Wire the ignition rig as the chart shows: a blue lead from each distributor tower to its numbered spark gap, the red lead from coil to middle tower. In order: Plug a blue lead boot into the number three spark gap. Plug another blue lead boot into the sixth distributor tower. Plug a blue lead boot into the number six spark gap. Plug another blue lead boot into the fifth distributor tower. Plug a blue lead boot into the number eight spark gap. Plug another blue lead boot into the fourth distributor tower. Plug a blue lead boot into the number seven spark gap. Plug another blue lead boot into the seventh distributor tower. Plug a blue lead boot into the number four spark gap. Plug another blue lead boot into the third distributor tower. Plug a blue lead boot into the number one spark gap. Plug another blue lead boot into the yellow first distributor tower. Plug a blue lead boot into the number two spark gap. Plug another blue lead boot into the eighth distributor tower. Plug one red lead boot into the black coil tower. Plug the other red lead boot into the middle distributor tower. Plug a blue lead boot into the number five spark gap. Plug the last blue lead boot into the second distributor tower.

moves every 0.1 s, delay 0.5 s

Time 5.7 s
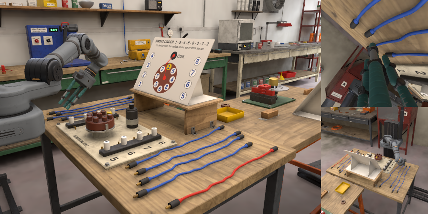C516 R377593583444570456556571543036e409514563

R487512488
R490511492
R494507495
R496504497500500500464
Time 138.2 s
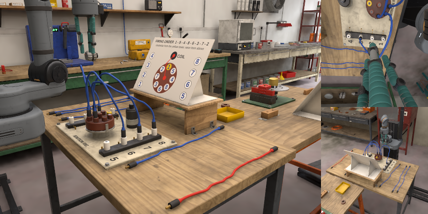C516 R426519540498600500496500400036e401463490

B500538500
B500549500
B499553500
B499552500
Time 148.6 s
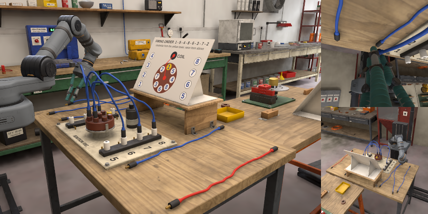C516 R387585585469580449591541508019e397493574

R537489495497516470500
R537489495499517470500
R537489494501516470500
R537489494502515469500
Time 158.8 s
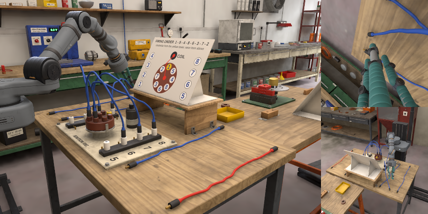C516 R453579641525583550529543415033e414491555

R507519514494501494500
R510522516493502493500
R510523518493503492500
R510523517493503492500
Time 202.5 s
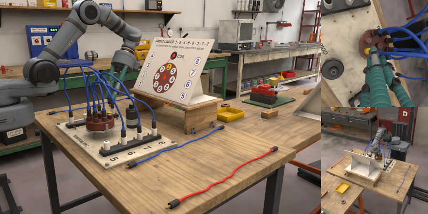C516 R450567523473580447465441428019e430482527

hold
R499502502
R499504503
R499506502
R500507501
R500506500
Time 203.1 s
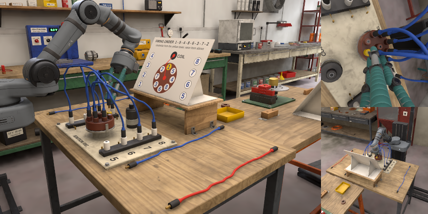C516 R450568523473580447465440428019e430482526

R500506500
R500506500
R500506500
hold
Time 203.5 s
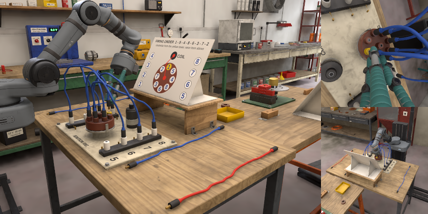C516 R449570524473580447465440428019e431483527

R500502500
hold
hold
hold
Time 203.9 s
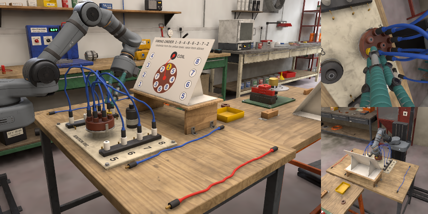C516 R449573524472580447465440428019e431484528

R500505500
R500508500
R500510500
R500510500
R500511500
R500511500
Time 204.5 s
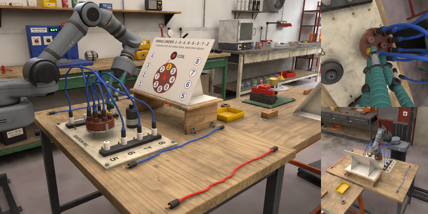C516 R449573523473580447465440428019e432484528

R500509500
hold
hold
hold
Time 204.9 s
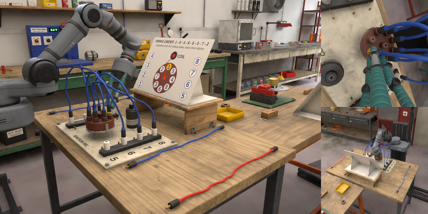C516 R449575523473580446465440428019e432485529

hold
hold
hold
hold
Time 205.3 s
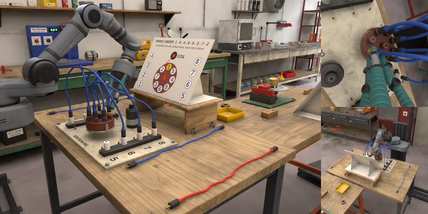C516 R449576523473579446465439429019e433486529

hold
hold
hold
hold
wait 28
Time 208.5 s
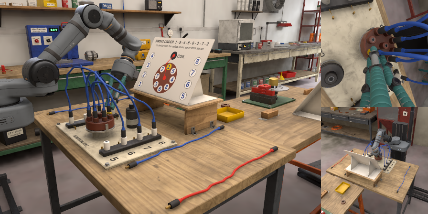C516 R449576523472579446465439429019e433486529

hold
hold
hold
R501509501503500500500
R501509501504500500500
R501508501
R501506501503500500510
R501506501503500500507
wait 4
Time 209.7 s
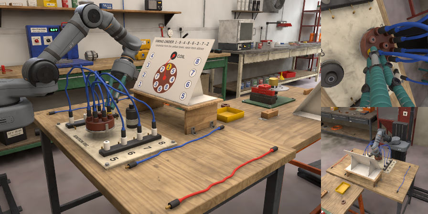C516 R449576523472580447465440428019e433486529

hold
hold
R500498501
R502493504
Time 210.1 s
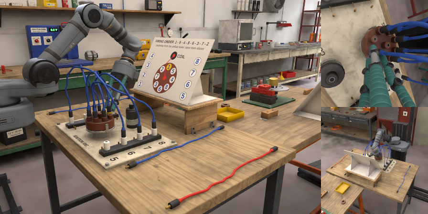C516 R449577523472581449465442427026e433485528

R505487509500500500510
R508477515
R511469521500499500500
R513465532504495501500
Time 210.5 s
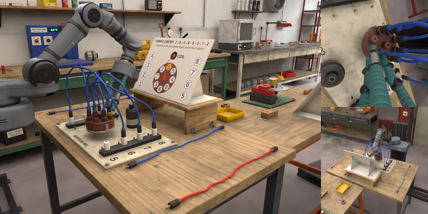C516 R450577523472581449465442426026e433485527

R513465543508489502500
R512472551513481502500
R509481554516475502500
R505486554516471502500
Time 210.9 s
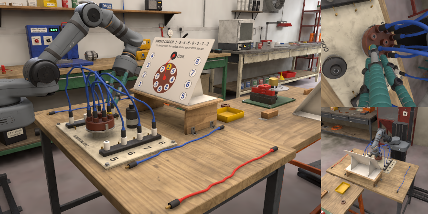C516 R452571527472582449465442426030e432485529

R501489553515470502500
R493494549513469504500
R485500545510468506500
R475506538508468509500
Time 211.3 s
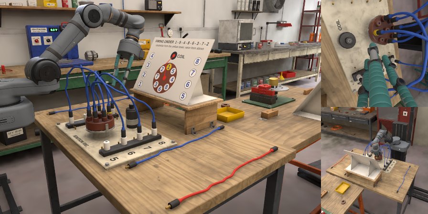C516 R457557545478587456479452415036e430485537

R467510532506469511500
R460515526504470513500
R455518523502471516500
R451520520502472518500
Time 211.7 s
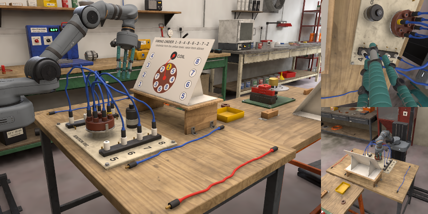C516 R457552567490595470522472406036e425486546

R450522518503473518500
R448522516504473519500
R449521516504474519500
R449522517505474519500
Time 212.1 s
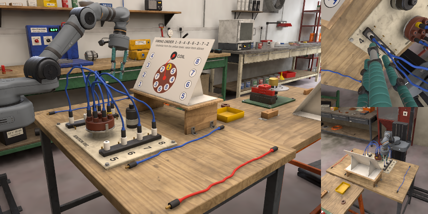C516 R443556582487595473566488426036e419487553

R449522517506474520500e489520520
R449521516508475521500
R450521516509476521500
R450521517509477521500
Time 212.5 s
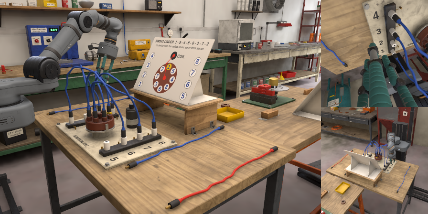C516 R421565590474591468591512461036e414491561

R450521518510478521500
R457518515510481519500
R465515511509485515500
R476511509507490511500
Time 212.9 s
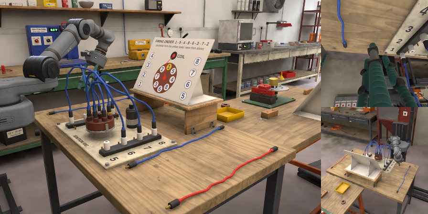C516 R398575597461584462591542500036e408499570

R483507507505493508500
R492503504
hold
R501500500500500500500
